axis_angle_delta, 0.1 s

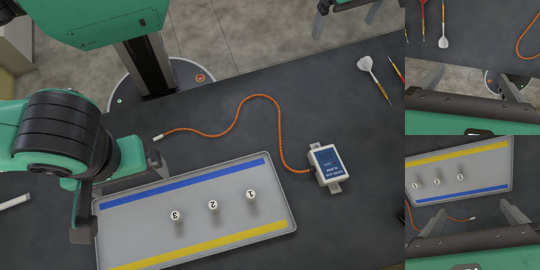R 578 4 204, 0 0 -100, 0 -100 0, 110. L 356 501 164, 0 0 -100, 0 -100 0, 110. Camera 734 146 661, -41 0 -91, 25 96 -11

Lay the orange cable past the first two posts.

right position: 0.0 0.0 0.0
left position: 0.1 -0.1 -0.2; rotation: -1.00 -0.10 0.02 0.3
